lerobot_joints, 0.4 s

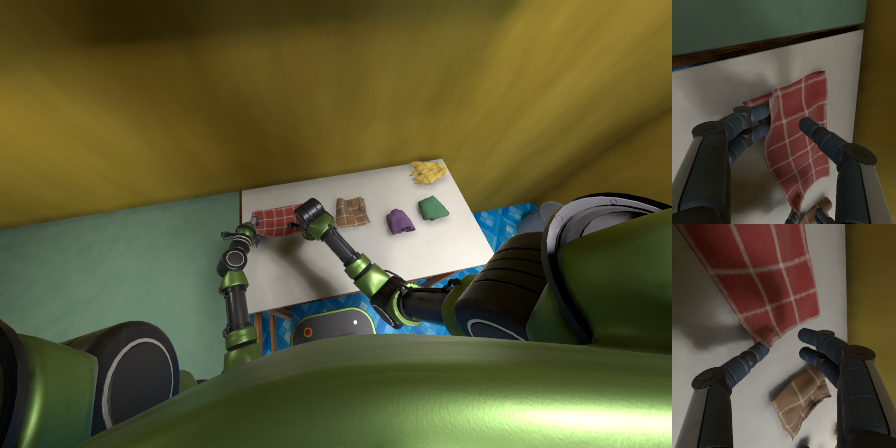R joints -32 6 94 3 -98 44, 530 -2 46, 64 -8 -77, 74 -19 64, 32, tips 0 -25 145, 12 24 147, -12 24 147. L joints 8 -16 105 53 -27 116, 530 227 45, 55 -6 -83, 79 -29 54, 32, tips 0 25 145, 12 -24 147, -12 -24 146. Torso joints 647. Base. Head -11 63. Camera 95 -11 853, 45 -9 -89, -19 -98 0
{"right_j1.pos": -31.9, "right_j2.pos": 6.2, "right_j3.pos": 93.9, "right_j4.pos": 2.7, "right_j5.pos": -97.6, "right_j6.pos": 43.9, "right_grip.pos": 25, "right_thumb_x.pos": 0.0, "right_thumb_y.pos": -25.0, "right_thumb_z.pos": 145.3, "right_index_x.pos": 11.5, "right_index_y.pos": 23.8, "right_index_z.pos": 146.9, "right_middle_x.pos": -11.5, "right_middle_y.pos": 24.1, "right_middle_z.pos": 146.5, "left_j1.pos": 8.1, "left_j2.pos": -16.4, "left_j3.pos": 105.1, "left_j4.pos": 53.2, "left_j5.pos": -26.6, "left_j6.pos": 116.1, "left_grip.pos": 26, "left_thumb_x.pos": 0.0, "left_thumb_y.pos": 25.4, "left_thumb_z.pos": 145.3, "left_index_x.pos": 11.5, "left_index_y.pos": -24.1, "left_index_z.pos": 146.8, "left_middle_x.pos": -11.5, "left_middle_y.pos": -24.1, "left_middle_z.pos": 146.4, "t1.pos": 647.4, "forward.pos": 0.0, "left.pos": 0.0, "turn_left.pos": 0.0, "pan.pos": -11.0, "tilt.pos": 62.9}

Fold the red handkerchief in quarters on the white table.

{"right_j1.pos": -25.1, "right_j2.pos": 2.2, "right_j3.pos": 103.5, "right_j4.pos": 16.2, "right_j5.pos": -100.7, "right_j6.pos": 46.9, "right_grip.pos": 26, "right_thumb_x.pos": 0.0, "right_thumb_y.pos": -26.0, "right_thumb_z.pos": 145.0, "right_index_x.pos": 11.5, "right_index_y.pos": 24.0, "right_index_z.pos": 147.3, "right_middle_x.pos": -11.5, "right_middle_y.pos": 23.5, "right_middle_z.pos": 147.0, "left_j1.pos": 10.9, "left_j2.pos": -15.3, "left_j3.pos": 111.3, "left_j4.pos": 46.9, "left_j5.pos": -40.8, "left_j6.pos": 120.7, "left_grip.pos": 26, "left_thumb_x.pos": 0.0, "left_thumb_y.pos": 25.5, "left_thumb_z.pos": 145.3, "left_index_x.pos": 11.5, "left_index_y.pos": -24.2, "left_index_z.pos": 146.8, "left_middle_x.pos": -11.5, "left_middle_y.pos": -25.0, "left_middle_z.pos": 147.1, "t1.pos": 647.4, "forward.pos": 0.0, "left.pos": 0.0, "turn_left.pos": 0.0, "pan.pos": -11.1, "tilt.pos": 62.9}
